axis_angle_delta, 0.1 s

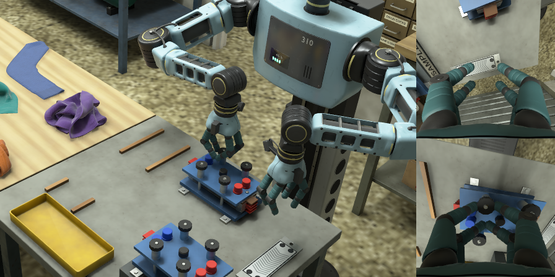R 366 -17 110, 0 0 -100, -18 98 0, 22, tips 18 -19 130, 19 20 131, -19 6 126, -19 -6 126. L 432 231 144, 0 0 -100, -96 29 0, 37, tips 19 27 131, 19 -27 131, -19 -27 131, -19 27 131. Base. Camera 1442 819 1125, -63 -52 -58, -68 73 9

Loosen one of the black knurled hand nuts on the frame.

right position: -0.2 0.6 0.1; rotation: 0.00 0.00 1.00 19.4; gripper: 0.7; thumb: 0.0 1.3 -0.4; index: 0.0 -1.8 -0.6; middle: 0.0 -0.2 0.0; ring: 0.0 0.2 0.0
left position: 0.0 0.0 0.0; gripper: 3.8; thumb: 0.0 0.0 0.0; index: 0.0 -0.1 0.0; middle: 0.0 -0.1 0.0; ring: 0.0 0.1 0.0
base: 0.0 0.0 0.0
